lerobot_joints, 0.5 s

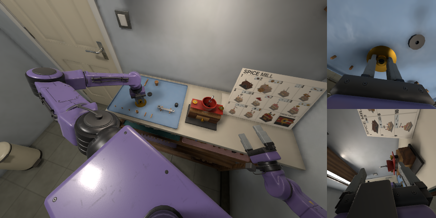R joints 102 72 39 124 96 -41 -93, 490 -147 179, 67 74 0, 0 0 -100, 94. L joints 61 98 93 115 -77 -76 -87, 353 470 25, 0 1 -100, 80 -60 -1, 31. Torso joints 810. Base. Head 40 58. Camera 103 44 661, 41 34 -85, 64 -77 0
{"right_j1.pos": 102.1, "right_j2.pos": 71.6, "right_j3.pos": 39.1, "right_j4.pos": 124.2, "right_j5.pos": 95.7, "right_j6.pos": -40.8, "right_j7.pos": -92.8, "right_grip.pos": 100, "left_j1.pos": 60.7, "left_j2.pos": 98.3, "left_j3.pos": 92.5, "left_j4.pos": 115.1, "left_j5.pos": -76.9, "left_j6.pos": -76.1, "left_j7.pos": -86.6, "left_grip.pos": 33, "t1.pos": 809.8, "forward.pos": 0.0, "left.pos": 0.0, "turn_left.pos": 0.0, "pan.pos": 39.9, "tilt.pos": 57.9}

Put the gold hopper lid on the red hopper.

{"right_j1.pos": 102.1, "right_j2.pos": 71.6, "right_j3.pos": 39.1, "right_j4.pos": 124.1, "right_j5.pos": 95.6, "right_j6.pos": -40.9, "right_j7.pos": -92.6, "right_grip.pos": 100, "left_j1.pos": 63.3, "left_j2.pos": 98.1, "left_j3.pos": 95.9, "left_j4.pos": 118.6, "left_j5.pos": -73.2, "left_j6.pos": -83.5, "left_j7.pos": -80.7, "left_grip.pos": 0, "t1.pos": 809.8, "forward.pos": 0.0, "left.pos": 0.0, "turn_left.pos": 0.0, "pan.pos": 39.9, "tilt.pos": 57.9}
